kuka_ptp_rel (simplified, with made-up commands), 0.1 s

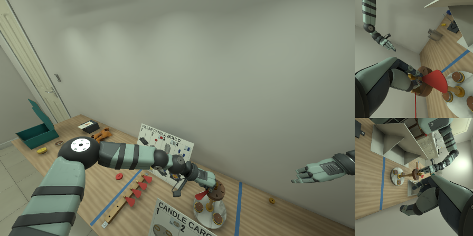R joints 159 54 2 78 39 -76 -172, 443 -437 321, 35 11 -93, -28 96 1, 33, tips 13 7 104, 13 71 105, 5 36 62, -9 34 55. L joints 108 20 61 105 6 -11 -99, 433 -112 231, 16 -33 -93, 19 94 -30, 0, tips 11 -29 104, 22 -40 105, 6 -38 53, -8 -36 47. Torso joints 790. Base. Camera 145 5 747, 85 7 -51, 8 -100 0

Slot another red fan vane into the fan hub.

R: GRIP(33.9)
L: PTP_REL {A1 -0.16, A2 -0.94, A3 -0.48, A4 -3.09, A5 -0.62, A6 -5.53, A7 -2.19}
